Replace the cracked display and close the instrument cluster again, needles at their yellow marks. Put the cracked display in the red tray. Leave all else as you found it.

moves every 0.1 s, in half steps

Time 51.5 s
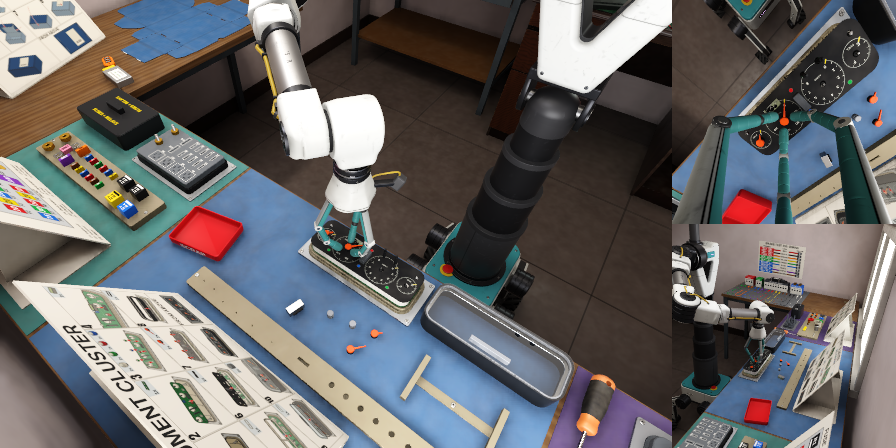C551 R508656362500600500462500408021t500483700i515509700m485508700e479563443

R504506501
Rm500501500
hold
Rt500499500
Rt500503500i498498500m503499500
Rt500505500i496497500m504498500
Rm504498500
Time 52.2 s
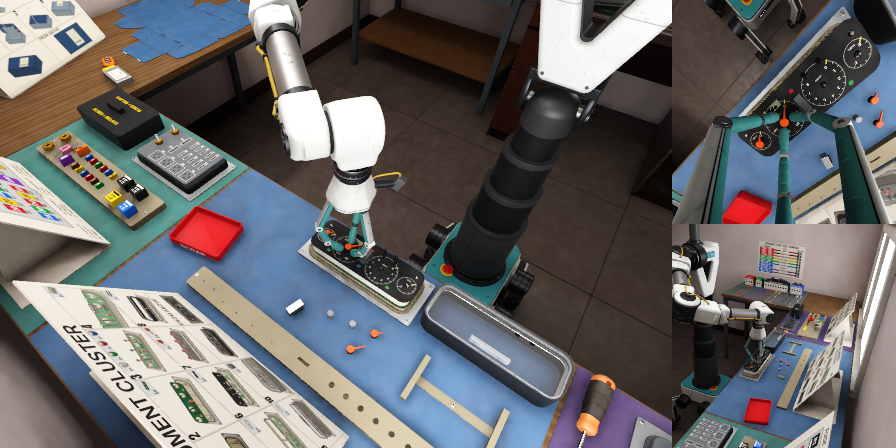C551 R509657362500600500462500408016t500486700i513507699m487507699e479563442

Rt500505500i496498500m504498500
Rt500505500i496498500m504498500
Rt500501500i500500501m501500500
Rt500504498i495497498m505497498
Rt500508496i490494495m511494495
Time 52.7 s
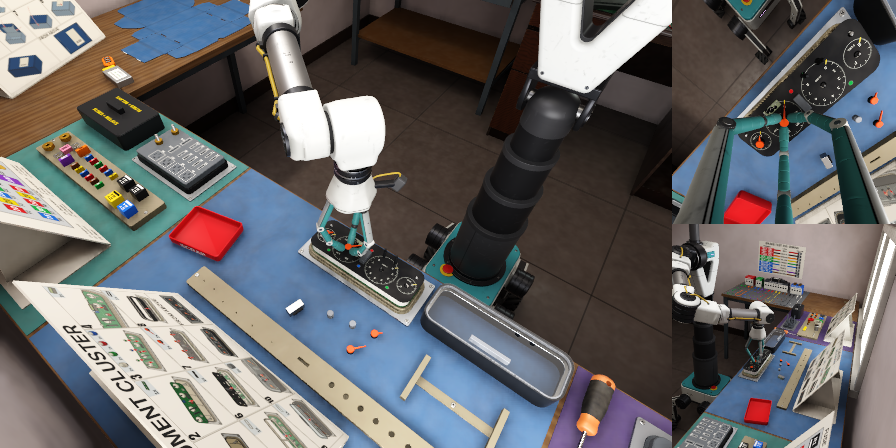C551 R509657362500600500462500408010t500489699i510506699m490506699e479563442

R500500500
R498486499
R491474495
R468468482m509495497
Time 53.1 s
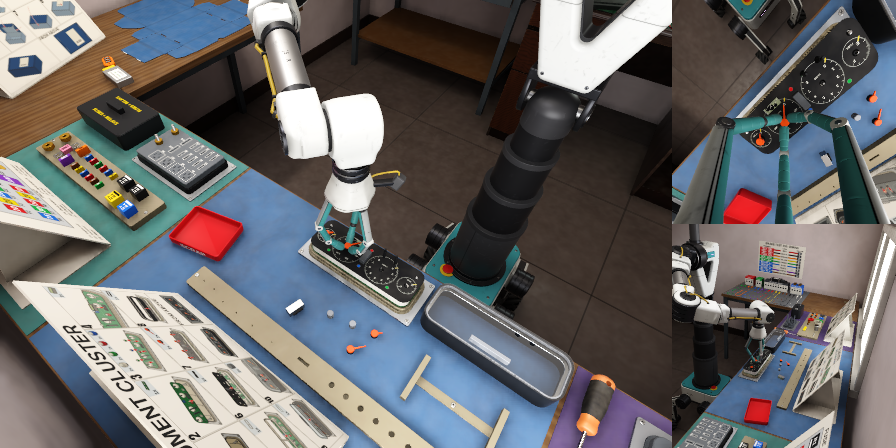C551 R507655361500600500462500408009t500490698i511505699m491506699e479563443

R442474470t500507498i489495496
R419486456
R403496449
R405518450
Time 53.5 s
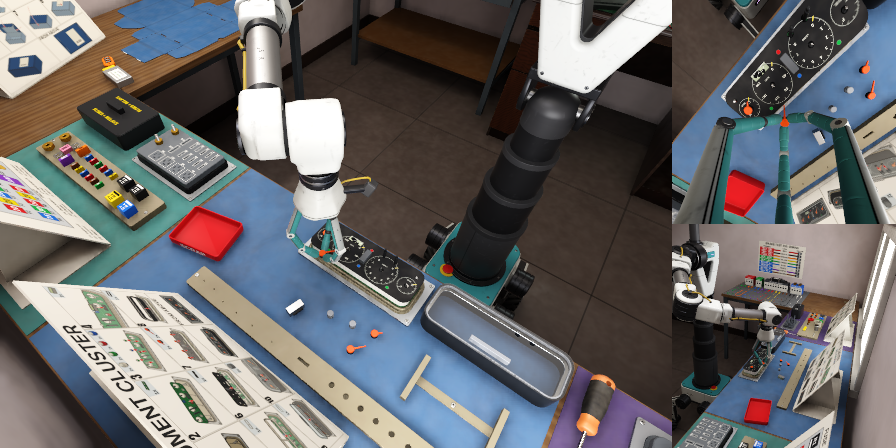C551 R493653354500600501462501408009t500490699i510506699m490506699e479561440

R415544457
R442566472
R467572484
R487562494
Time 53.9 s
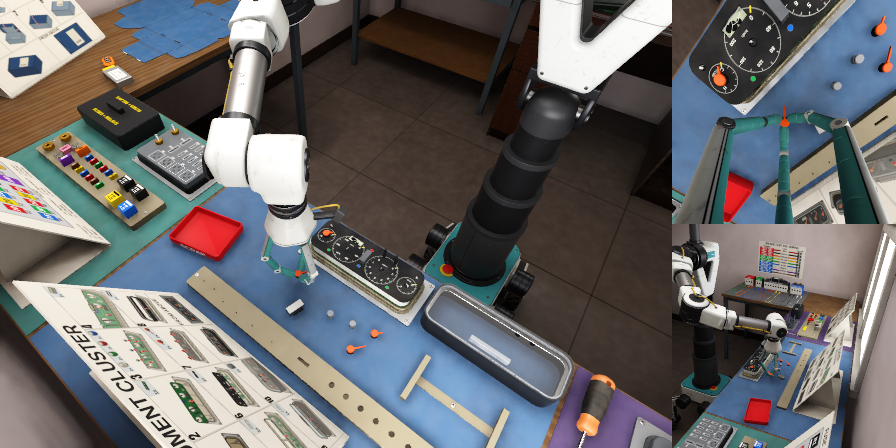C551 R483664349500600501461501408009t500490699i510506699m490506699e480565435

R498544499
R500524500
hold
hold
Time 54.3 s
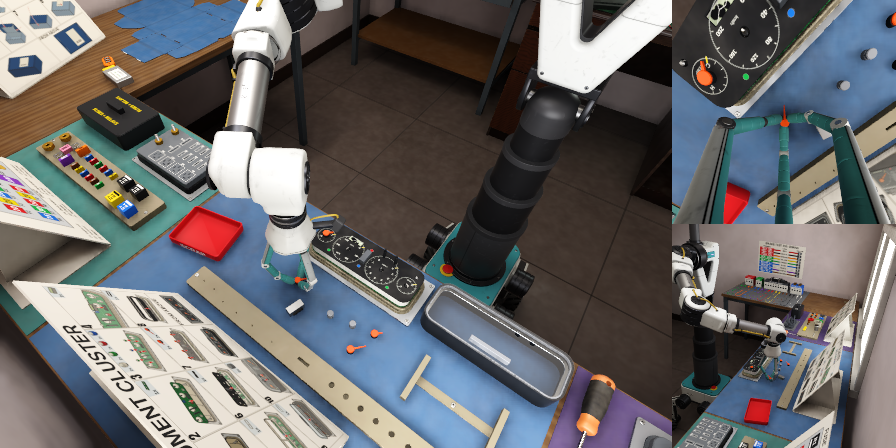C551 R483668349500600500462500408009t500490699i510506699m490505699e481568434

hold
Rt500505499i493496498m507497498
Rt500502499i497499499m503499499
Rt500499500i501500500m499500500
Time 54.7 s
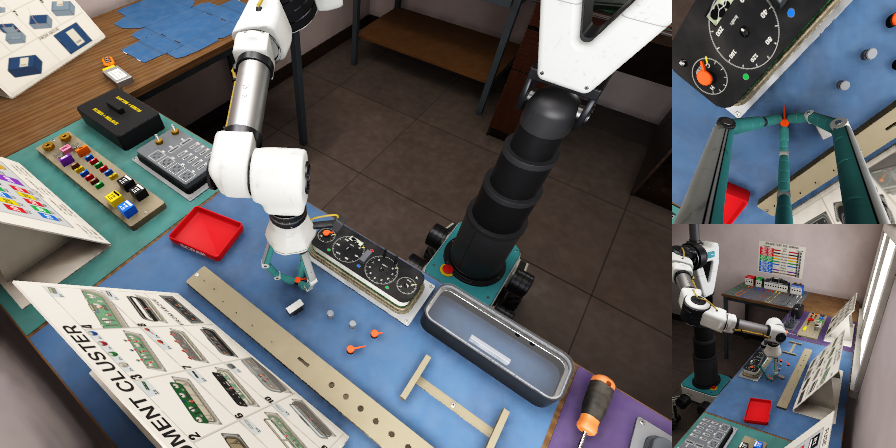C551 R483668349500600500462500408010t500489699i510506699m490506699e481568434

Ri501501500m499501500
Rt500498500i502501500m498501500
Rt500498500i502502500m498501500
Rt500497500i503502500m497501500
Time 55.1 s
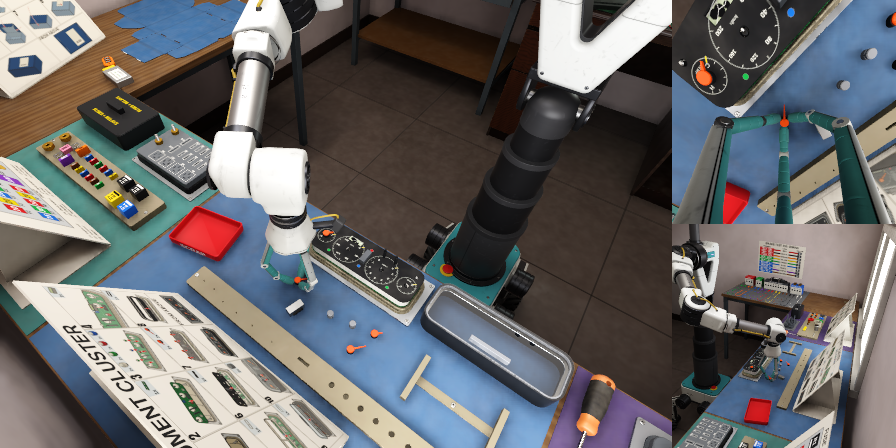C551 R483668349500600500462500408013t500488699i512507698m489506699e481568434

R504498501m497502500
R504494501t500497500
R504478501i502501501m498501501
R504456501
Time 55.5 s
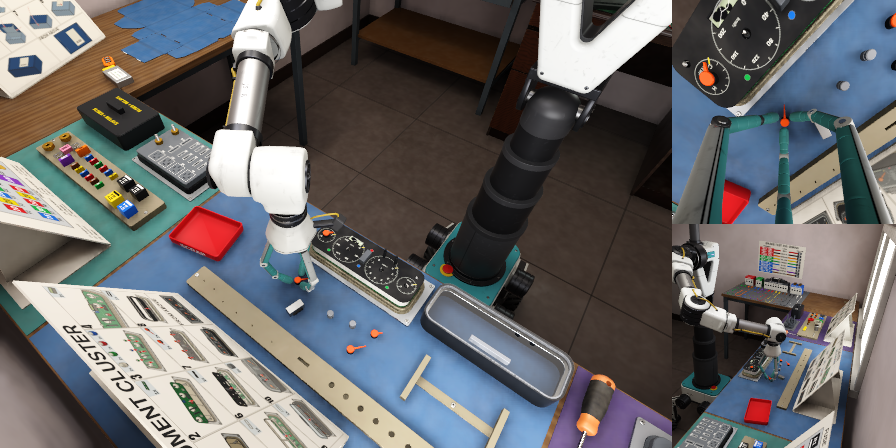C551 R483667349500600500462500408020t500484699i515509699m485508699e481568434

R505422504i500500501
R510398514t500499501
R527386535
R544396562
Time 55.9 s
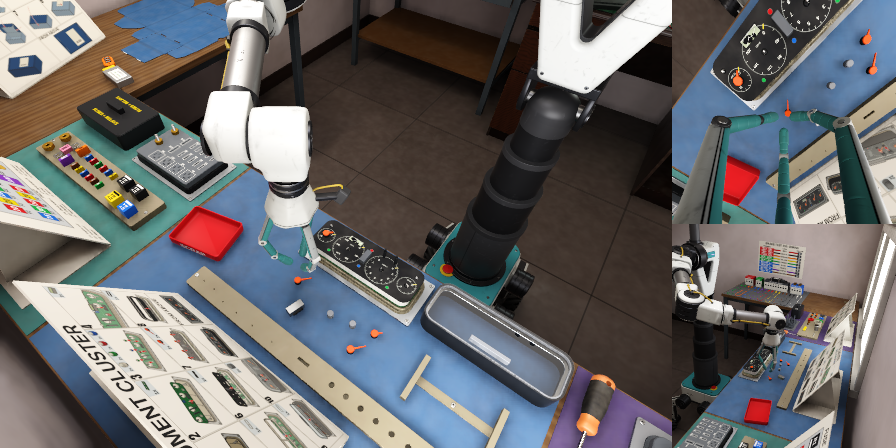C551 R485650352499600500462500408021t500483700i514509700m485508699e479561438

R561432588
R569478603e495478591
R559528587
R542560559501500498500
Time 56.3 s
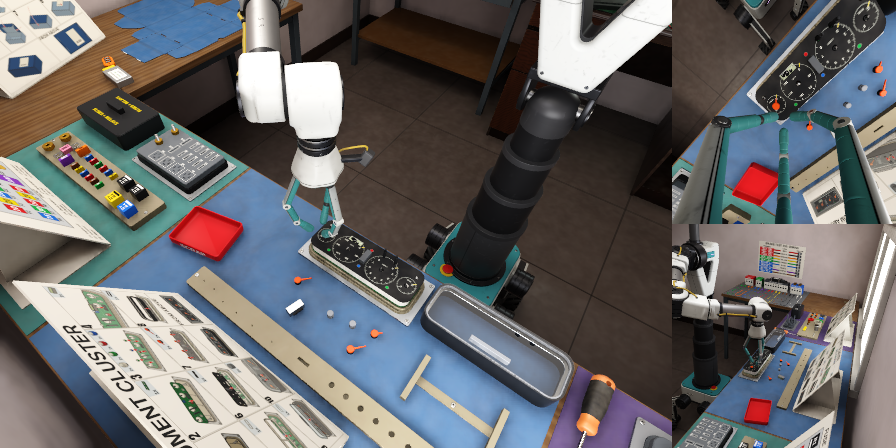C551 R495648368499600500462499408021t500483700i514508700m485508699e478557452

R524566530
R511554512
R505532504
hold
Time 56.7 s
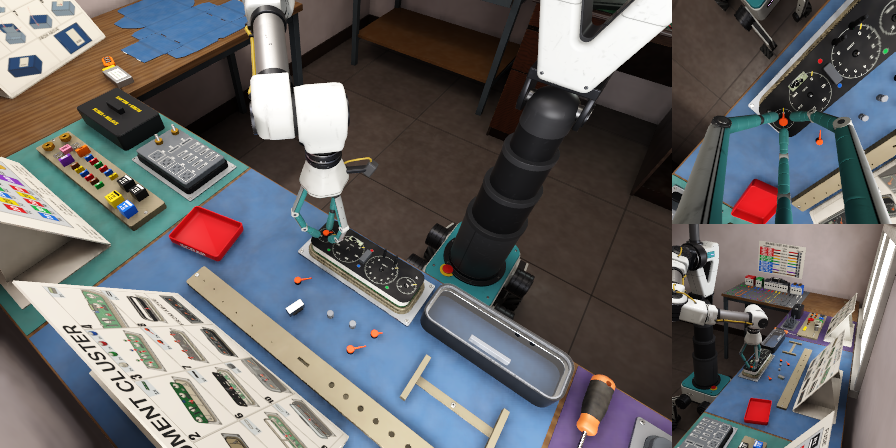C551 R497657370500600500462500408020t500483700i514508699m485508699e479560454

hold
hold
Rt500505500i496497500m504498500
hold
Rt500505500i496497500m504498500
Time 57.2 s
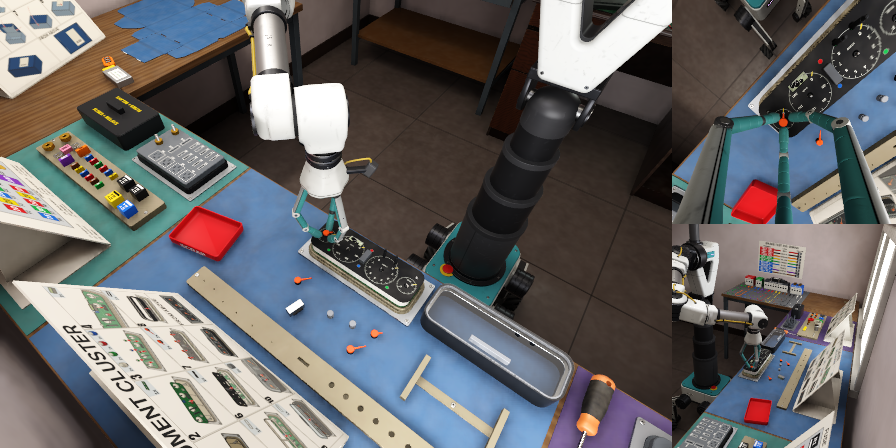C551 R497657370500600500462500408014t500487700i512507699m488507699e479560454

Rt500505500i496498500m504498500
Rt500501500i496498500m504498500
Rt500502499i498499499m502499499
Rt500507498i493496497m507496497
Rt500510496i489494495m511494495
R500492500t500509497m510494496
R497476497500502500500i490494496
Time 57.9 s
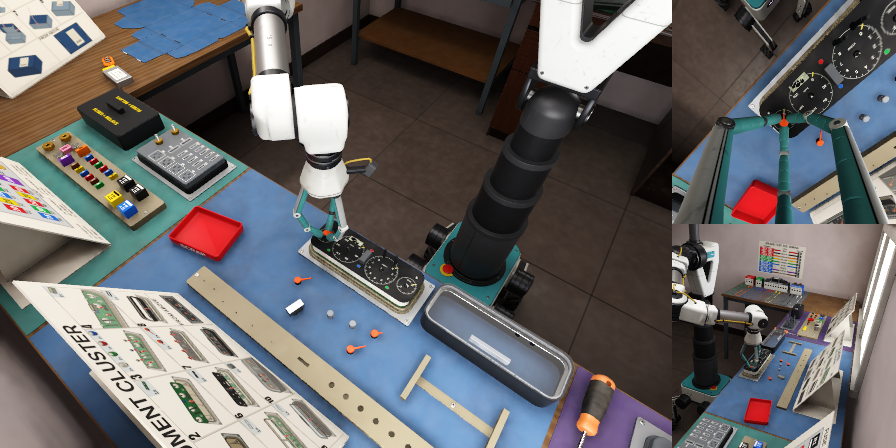C551 R497657370500600500462500408009t500489699i509505699m490506699e479560454

R474466488500508500500
R439468473499514502500
R410490460500522500500
R390514449500530500500
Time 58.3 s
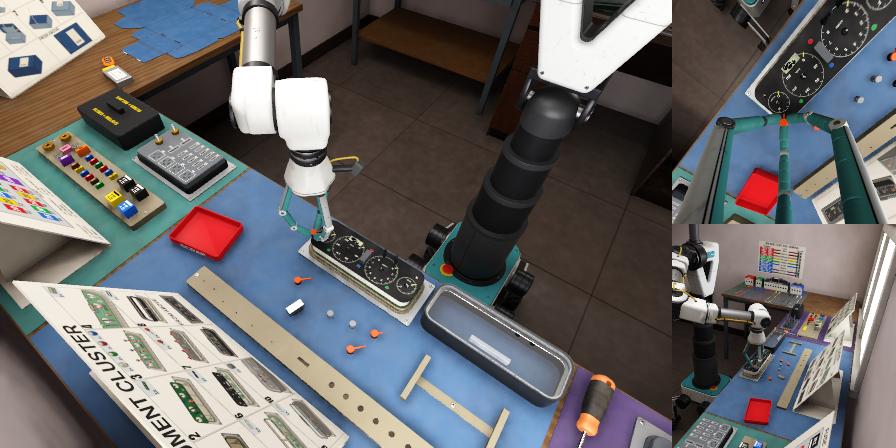C551 R489653367500600500455500411009t500489699i509505699m491506699e478559452

R399540454500532500500
R426568467499530502500
R458576481499522502500
R481566492
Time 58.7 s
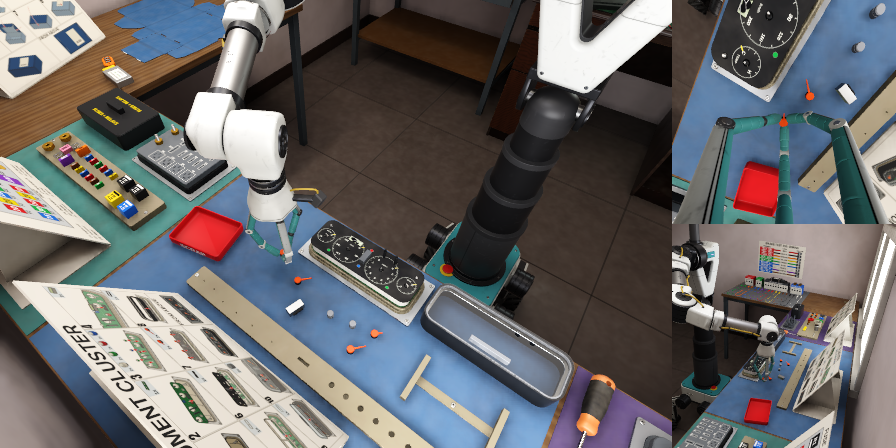C551 R475662360501600501441501420009t500489699i509505699m491506699e479564445

R494542498
R500520500m508493496
hold
hold
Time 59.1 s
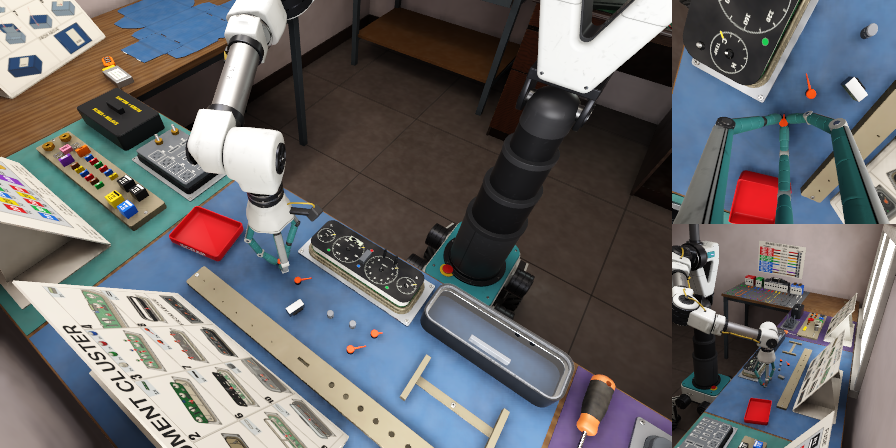C551 R473668360500600500439500421009t500489699i509505699m491506699e480566444

hold
Rt500504499i496497499m504496499
Rt500499500i500499500m501500500
Ri501500500m499500500
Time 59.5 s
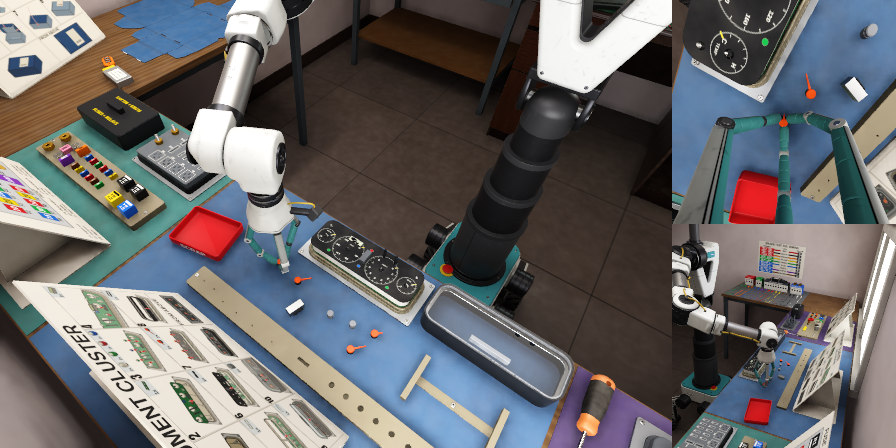C551 R473668360500600500439500421010t500488699i509506699m490506699e480566444

Rt500498500i502501500m499501500
Rt500498500i502501500m498501500
Rt500497500i503502500m497502500
Rt500497500i503502500m497502500
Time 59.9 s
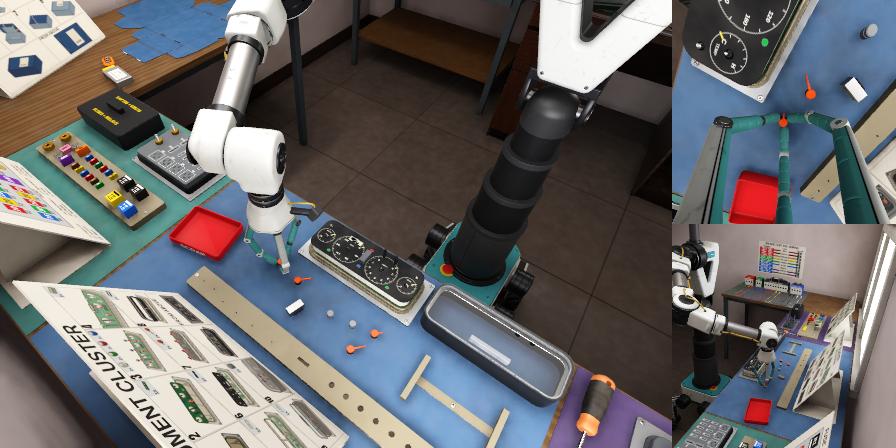C551 R473668360500600500439500421014t500486699i511507699m488507699e480566444

Rt500497500i503502500m497502500
R504486501
R504464501t500498500m498501500
R503436499m499500500
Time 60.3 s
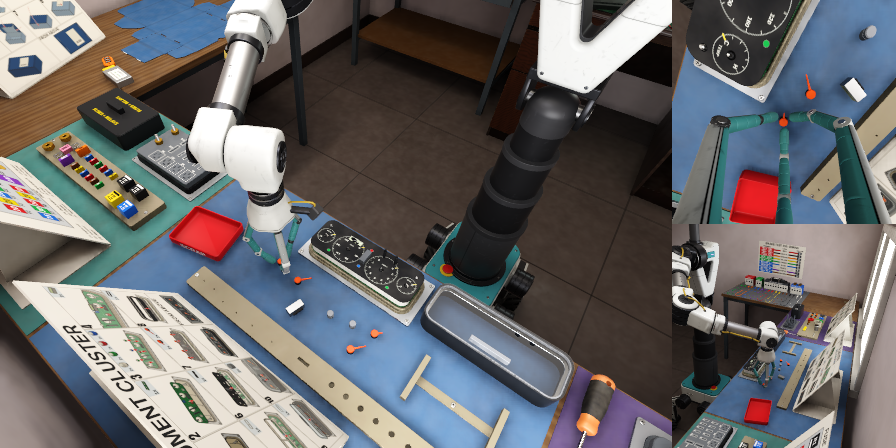C551 R474666360500600500439500421021t500483699i514508699m485509699e480565444

R503412499t500501500m500499500
R502416501t500501500
R501446503i501500501
Rm500500501
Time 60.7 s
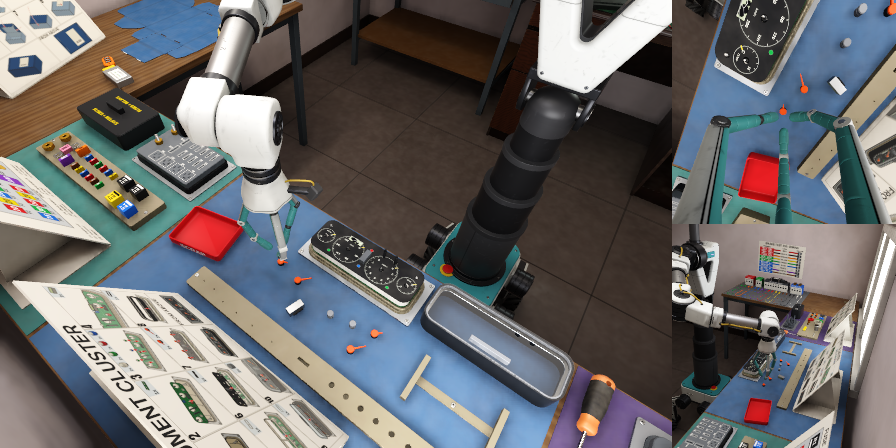C551 R473654360500600500439500421020t500483699i514508699m485508699e478561447

R503492499
hold
hold
R504496501
hold
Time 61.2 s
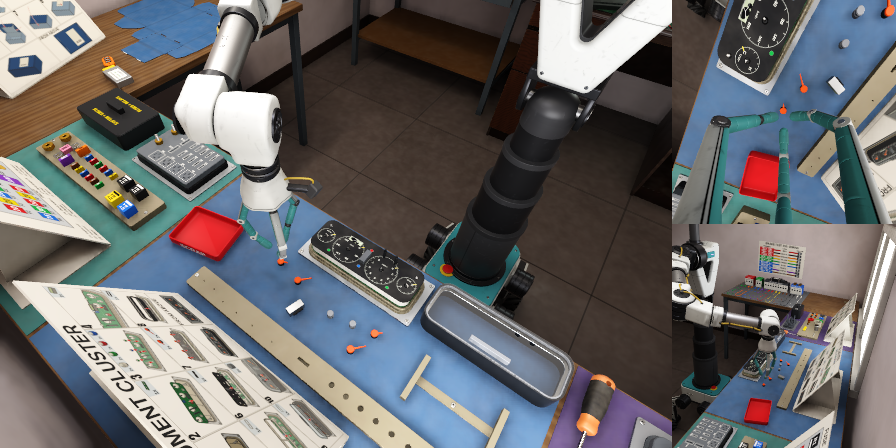C551 R474653360500600500439500421021t500483699i515509700m485508700e478560446

R506494502t500494501i505503500m495503500
R511488499t500488501i510506500m490506500
R520484498t500484500i513508499m487508499
R533484495t500484500i514508500m486509500
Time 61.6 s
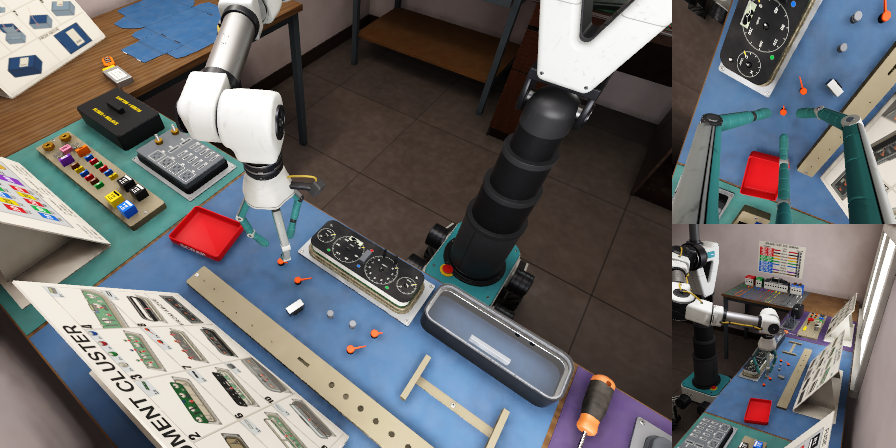C551 R475652360500600500439500421049t500468700i526515699m474515699e478560447

R548488494t500484500i515508500m485509500e499496496
R561492492t500484500i515509500m485509500e499496489
R568494490t500483500i515509500m485508500
R575496488t500483500i515509500m485508500
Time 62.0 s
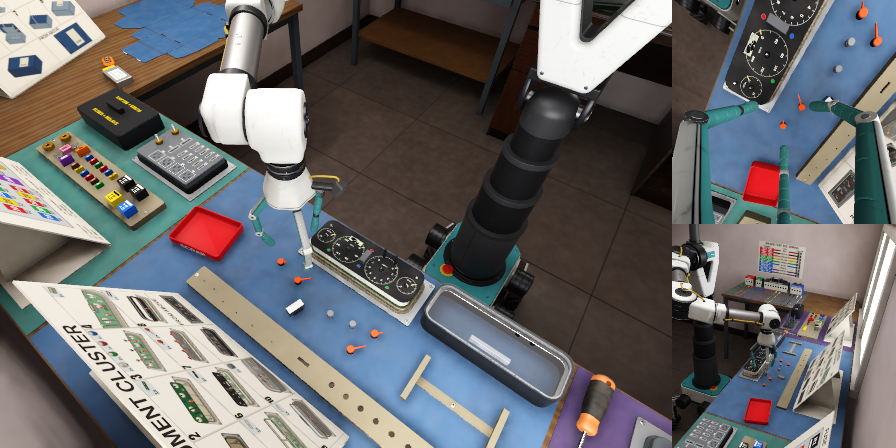C551 R485651358500600500439500421094t500446700i546527700m454526700e478559445

R577496488t500484500i515508500m485508500
R579496489t500487500i513507500m487507500
R579498489
R579500489
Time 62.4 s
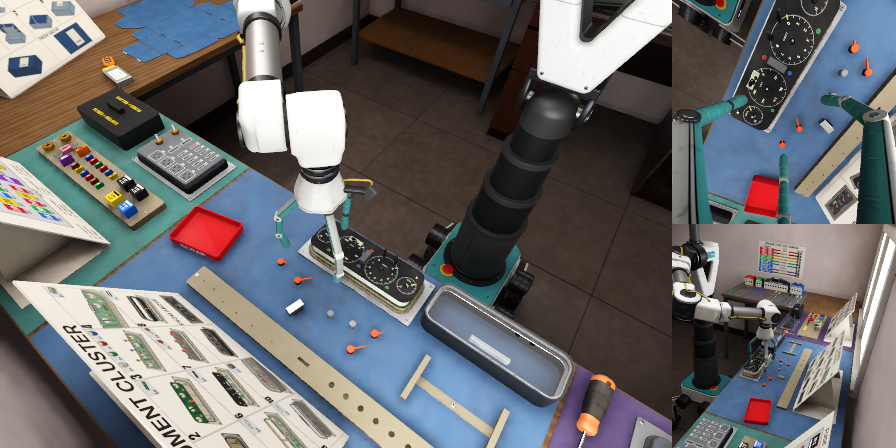C551 R498650356500600500439500421127t500430700i561535700m439535700e479560441

R577502488
R576506490
R574512489
R567520492
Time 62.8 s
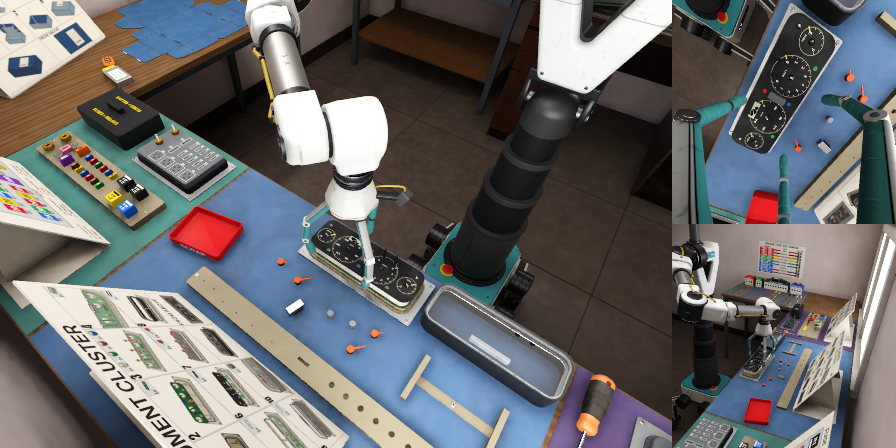C551 R509652354500600500439500421127t500430700i561535700m439535700e480563436

R550530493
R531536495
R515536498
R504532501
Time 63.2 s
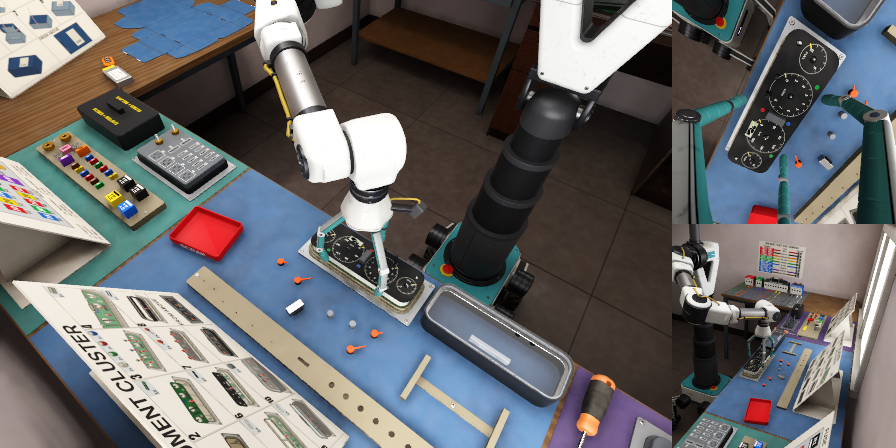C551 R515658353500600500439500421127t500430700i561535700m439535700e481566433

R502526501
R502520501
R502514501
hold
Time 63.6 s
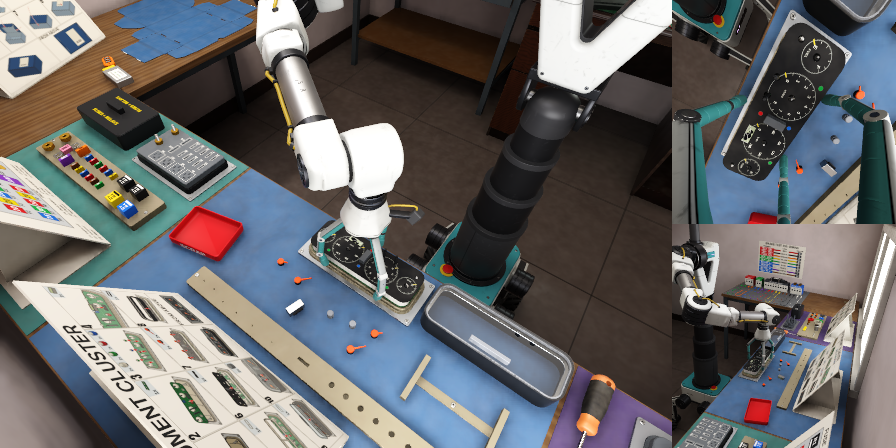C551 R515662353500600500439500421127t500430700i561535700m439535700e481568432

hold
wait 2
Rt500504500i496498500m504498500
Rt500510500i491495500m509495500
Rt500511500i491495500m510495500
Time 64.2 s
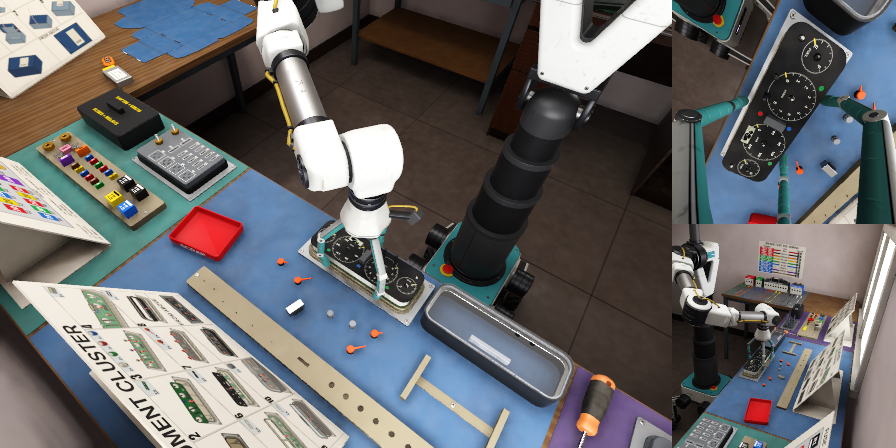C551 R515662353500600500439500421117t500435700i557533700m443532700e481568432

Rt500511500i490494500m510495500
Rt500500499i499500500m501500500
Rt500504500i495497500m505497500
Rt500506500i493496500m507496500
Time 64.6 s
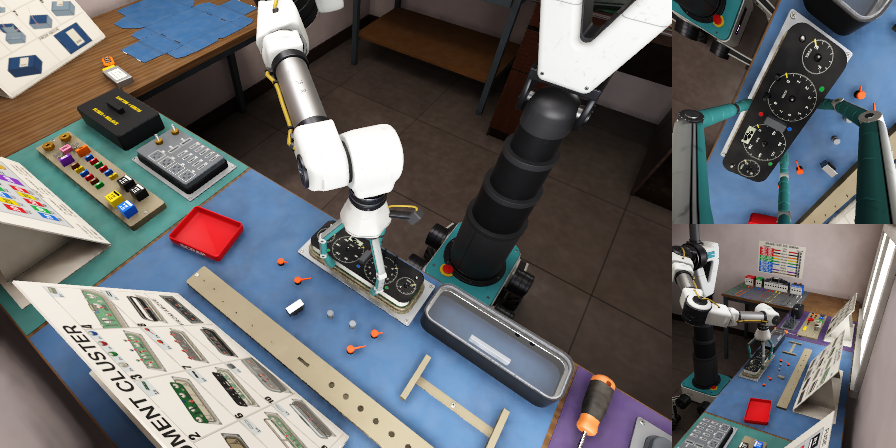C551 R515662353500600500439500421102t500442699i550529700m451529700e481568433

Rt500508500i491495500m509495500
Rt500510499i492494499m508495499
Rt500510499m506495499
Ri496494499m504494499
Rt500509500m502494500
Ri497494500
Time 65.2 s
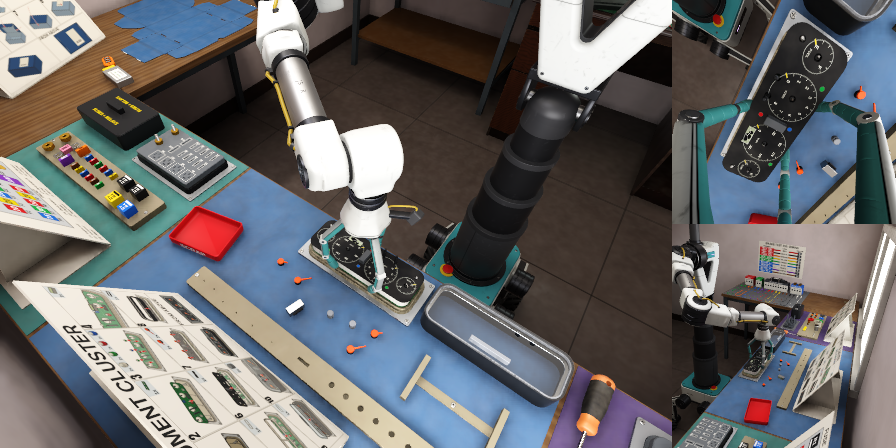C551 R515662353500600500439500421093t500444699i544527699m457527699e482568433

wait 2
R504480499
R504458499i498493500m502494500
R502426501
R499404504
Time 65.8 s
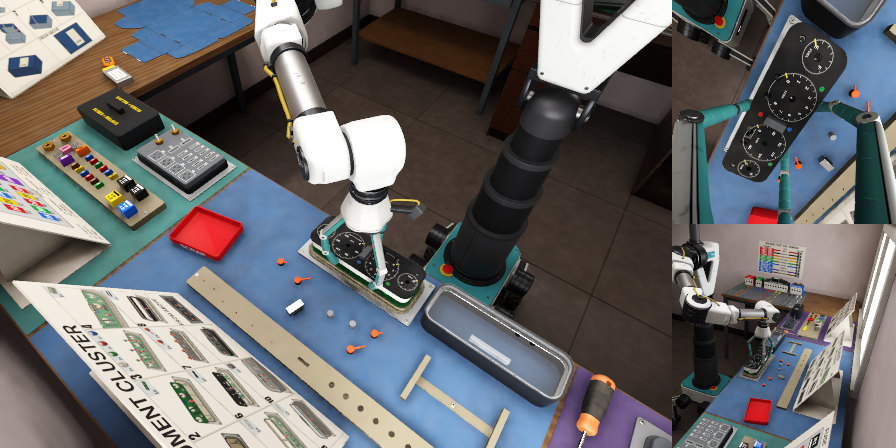C551 R515657353500600500439500421093t500443699i544527699m457526700e481566433

R480400519
R455412536m501493500
R427442559
R406468574
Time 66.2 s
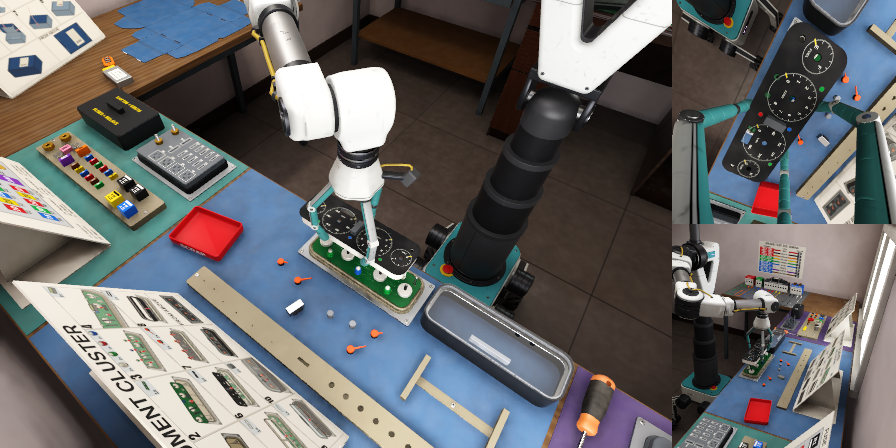C551 R508642358500600500439500421093t500443699i544527700m456526700e478559441

R396488585
R391496588
R389498587
R390496585e510472597
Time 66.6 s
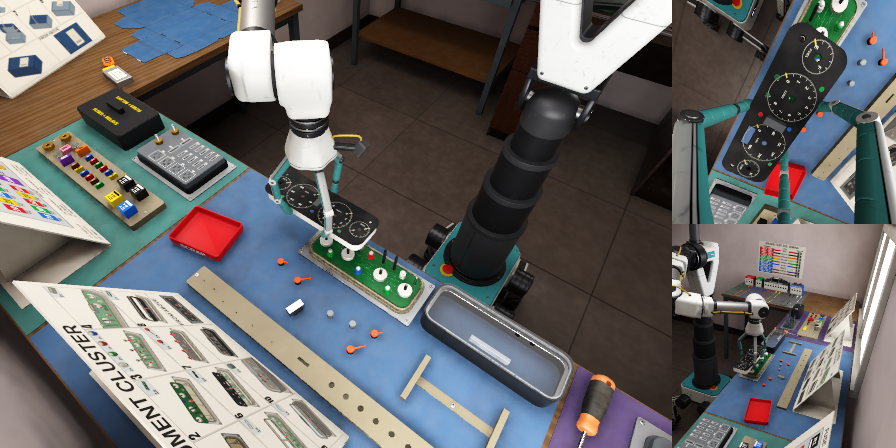C551 R492641371500600500439500421093t500443699i544527700m456526700e478555459

R390496585e513472592
R392498586
R396508585
R405524577
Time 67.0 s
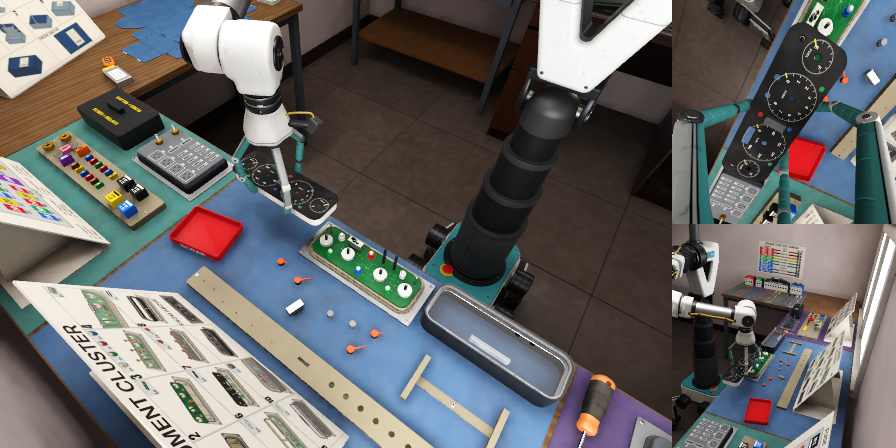C551 R471642387501600500439500421093t500443699i544527700m456526700e481551474

R430560556
R458594533
R483612514
R496608505
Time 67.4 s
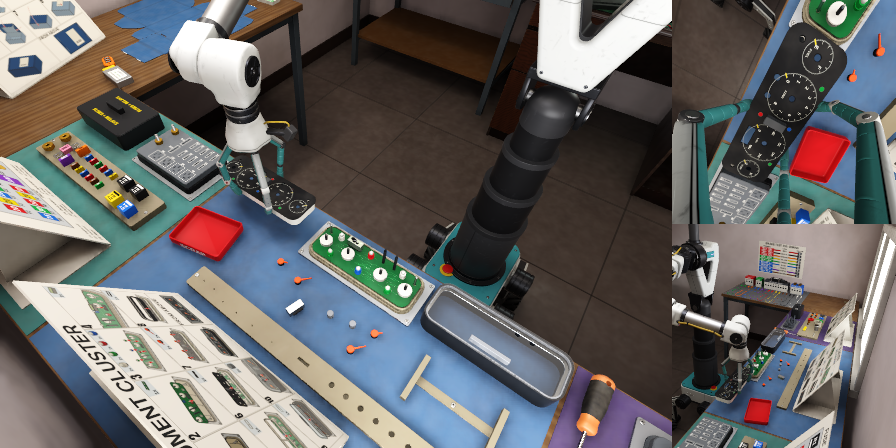C551 R461655394501600500439501421093t500443699i544527700m456526700e482554476

R501582503
R504556501
R502528501499502502500i499493500
hold
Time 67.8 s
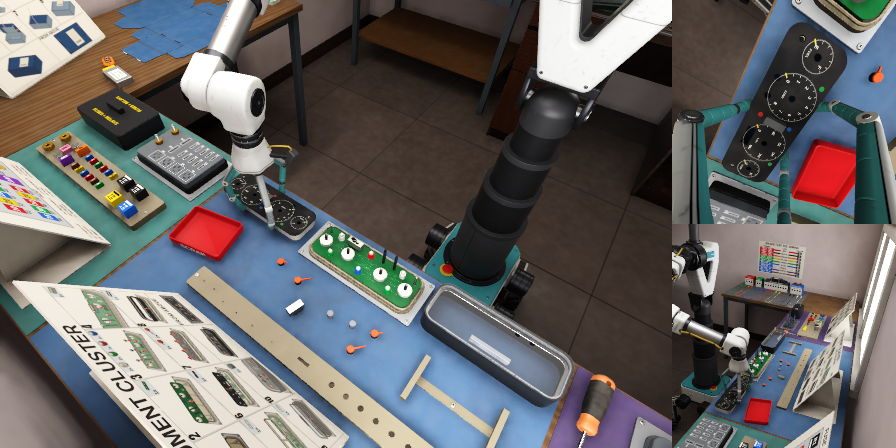C551 R461667395500600500439500421093t500443699i544527700m456526700e482558474

hold
R504498501
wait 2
Rt500505500i499497500m501497500
Rt500499500i500500501m500500501
Ri501500500m499500500
Rt500499500i502500500m498500500
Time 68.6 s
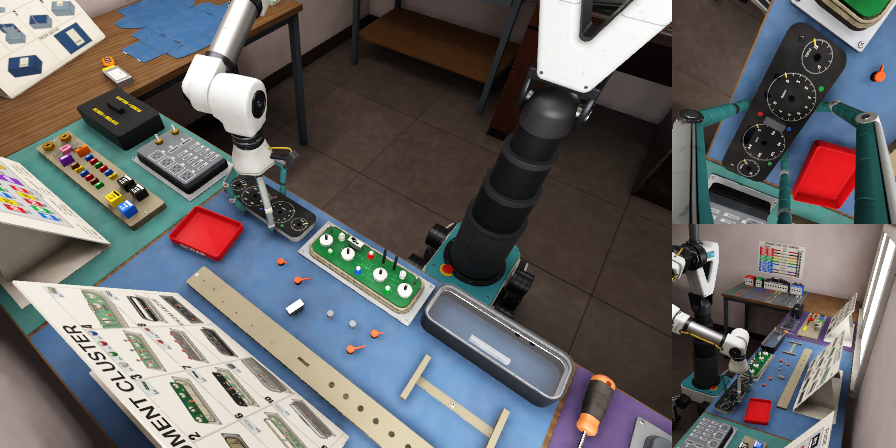C551 R461668395500600500438500421097t500441699i545527700m455527700e482558474

Rt500498500i503501500m497501500
Rt500497500i503501500m497501500
Rt500492500i509505500m490505500
Rt500488500i513507499m486508499
Rt500490500i513506499m487507499
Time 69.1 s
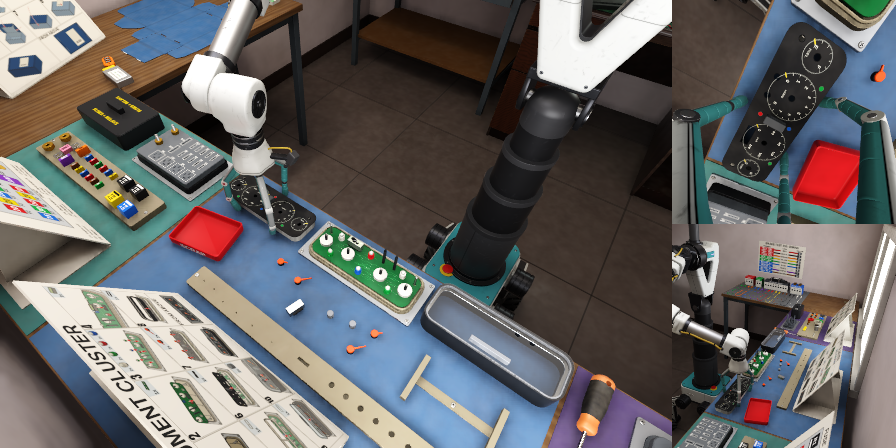C551 R461668395500600500438500421122t500430699i557533700m443533700e482558474

Rt500496500
hold
Rt500501500
R503480499
R503452499
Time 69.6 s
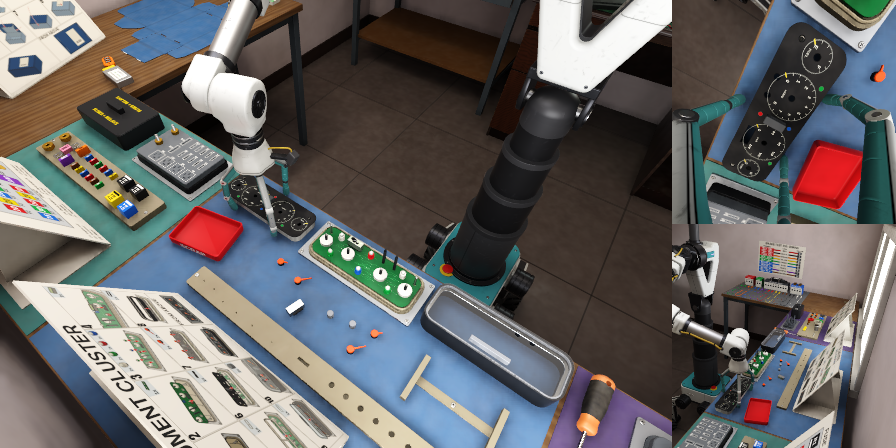C551 R461668395500600500438500421130t500428699i562535699m439536699e482558474

R502440501
R504454501
hold
hold
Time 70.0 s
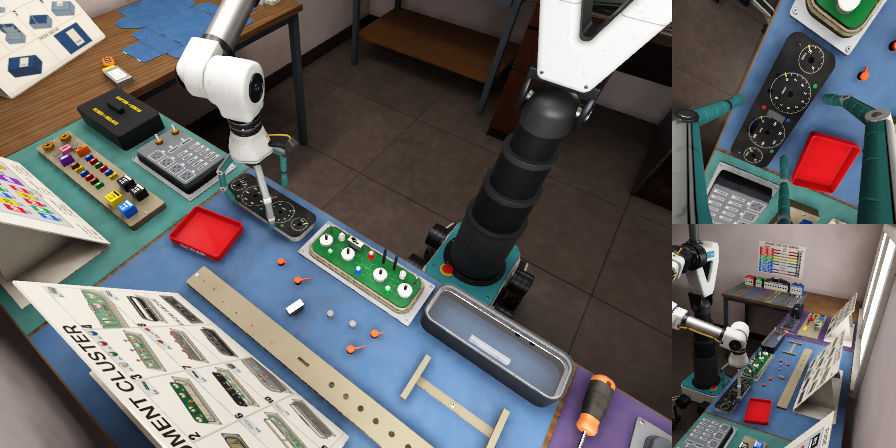C551 R461660395500600500438500421130t500428699i562535699m439536699e482555476

hold
hold
hold
R507482498t500506500i494497500m505497500
R517466493t500512500i489494500m510494500
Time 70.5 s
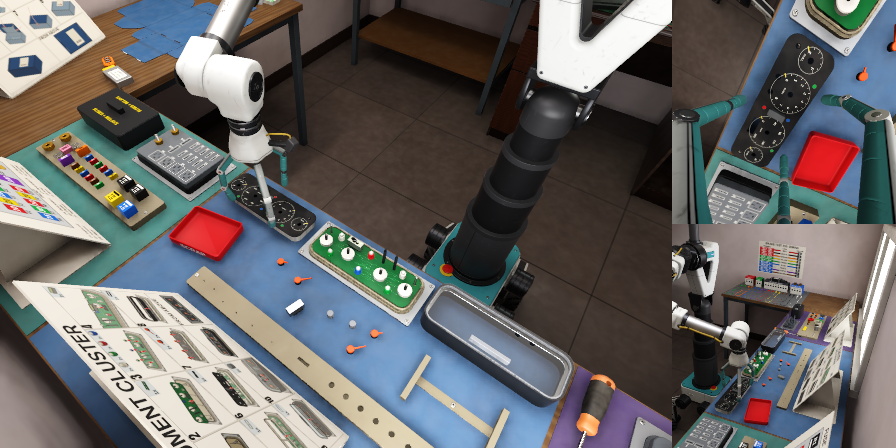C551 R462659395500600500438500421122t500432699i558533699m441534699e482555476

R538458480t500513500i488494500m511494500e497486497
R563460467t500513500i489494500m511494500
R583470454t500513500i489494500m511494500
R596478448t500512500i489494500m511494500
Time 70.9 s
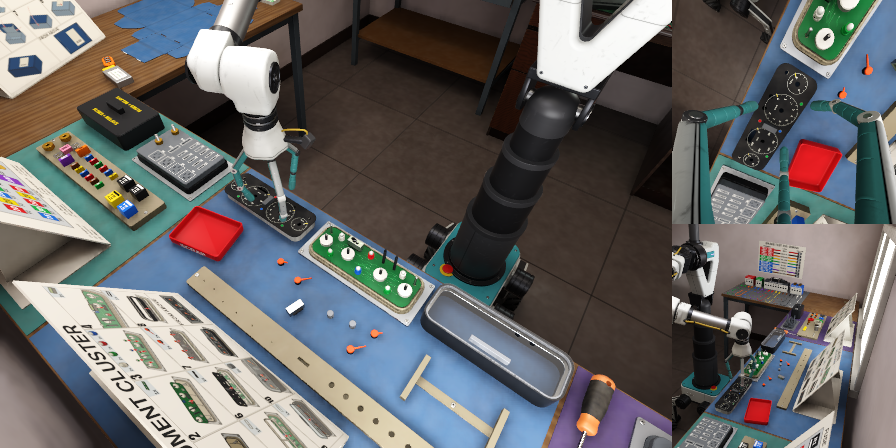C551 R470653390500600500438500421091t500449699i545526699m454527699e481553474

R603488446t500512500i489494500m511494500
R603492444t500512500i490494500m510494500
R603496444t500512500i490494500m510494500
R603498444t500512500i490494500m510494500
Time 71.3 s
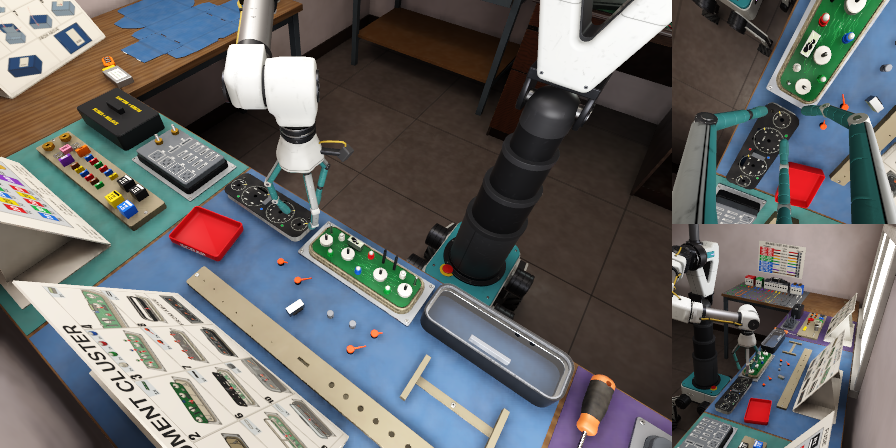C551 R489652379500600500438500421056t500467699i530518699m469518699e480556466

R605498444t500512500i490494500m510494500e493516435
R605498444t500510500i490494500m510494500
R601500445t500505500i496498500m504498500
R593508451t500503500i496498500m504498500
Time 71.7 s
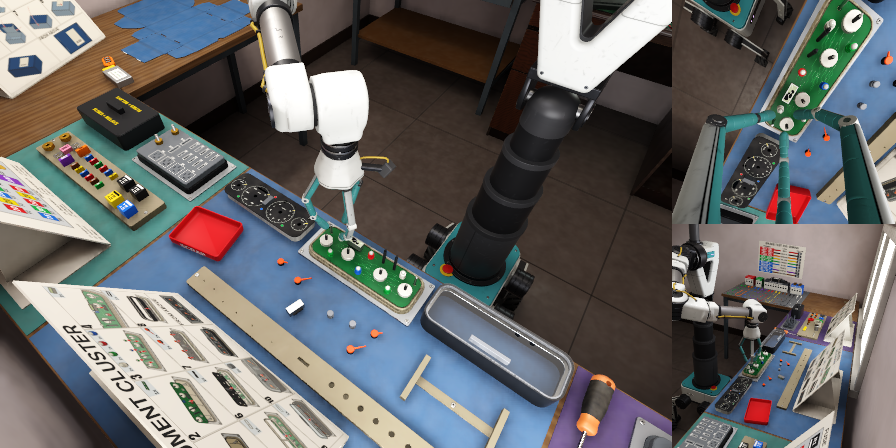C551 R505652370500600500438500421033t500478699i520512699m479512699e478559453

R568524464t500503499i497498499m504498499
R542540479t500510497i488493496m513492496
R519542491t500501500i499499500m501499500
R507534498t500496502i503502502
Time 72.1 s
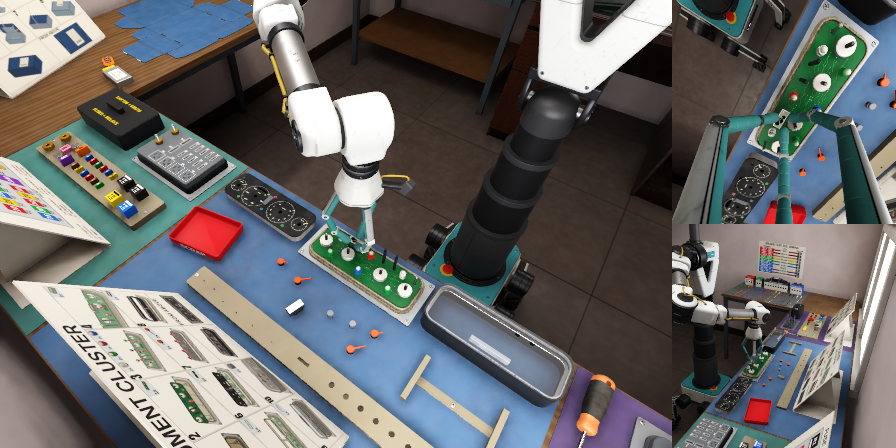C551 R512658366500600500438500421020t500483698i514508698m486508698e479564445

R504520501t500494502
Ri502501501m498501501
hold
R502498501
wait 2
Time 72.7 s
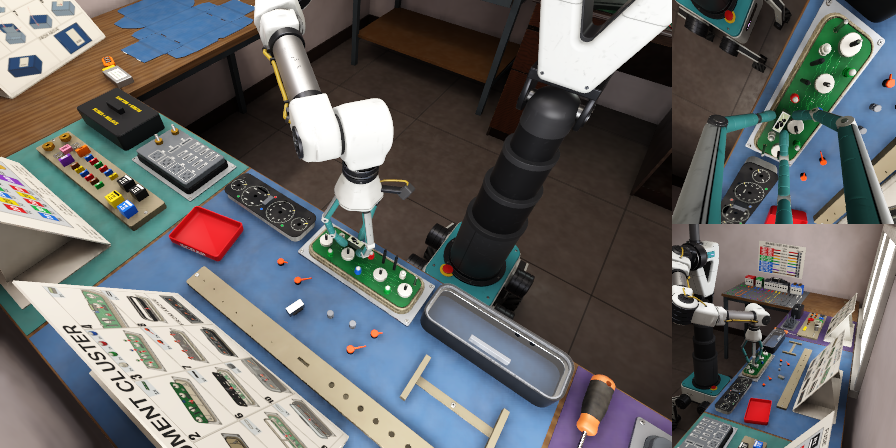C551 R512660366500600500438500421029t500479700i518510700m482510699e480565445

Rt500505500i496497500m504498500
hold
Rt500505500i496497500m504497500
Rt500505500i495497500m504497500
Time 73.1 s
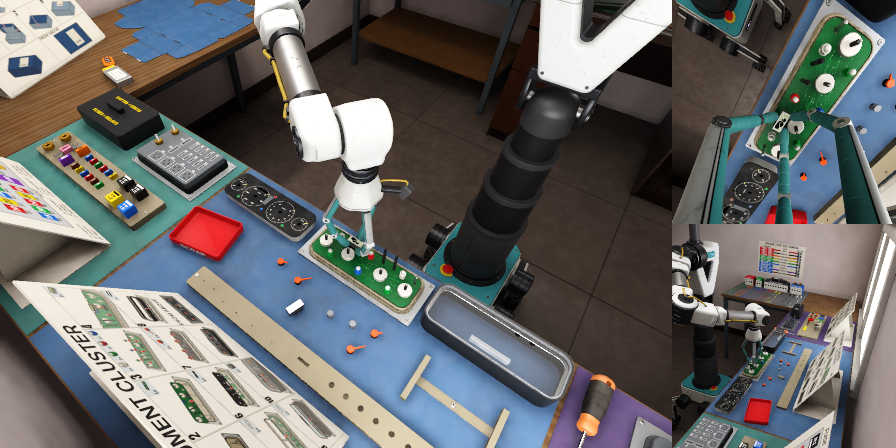C551 R512660366500600500438500421020t500483700i514508700m486508700e480565445

Rt500501500i499500500m504497500
Rm505497500
Rt500500499i501500499m505496499
Rm506496499
hold
Rm505496499
Rm505495499
Rm506495499
hold
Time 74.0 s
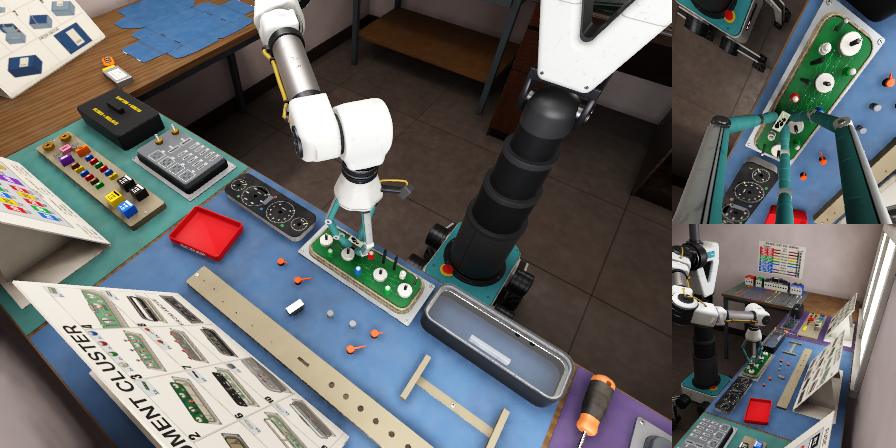C551 R512660366500600500438500421017t500483700i514508699m492507701e480565445

Rm503496498
Rt500506498i494496498m508493496
Rt500510497i489493496m513490494
Rt500512496i487492495m516489492
Ri492494496m516489492
